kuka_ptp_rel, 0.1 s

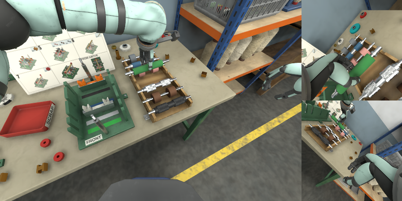R joints 20 70 31 129 125 -118 53, 413 -349 187, 0 0 -100, 91 42 0, 23, tips 13 22 105, 18 57 106, 3 57 105. L joints 122 33 -101 78 117 -88 122, 599 11 122, -20 -9 -98, -88 -41 22, 23, tips 13 -21 104, 17 -56 105, 3 -57 105. Torso joints 159. Base. Head 0 42. Camera 199 -2 458, 56 0 -83, 0 -100 0

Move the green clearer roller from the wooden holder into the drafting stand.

R: GRIP(23.0)
L: PTP_REL {A1 0.78, A2 4.22, A3 0.31, A4 5.24, A5 2.03, A6 -0.33, A7 0.62}
L: GRIP(8.2)
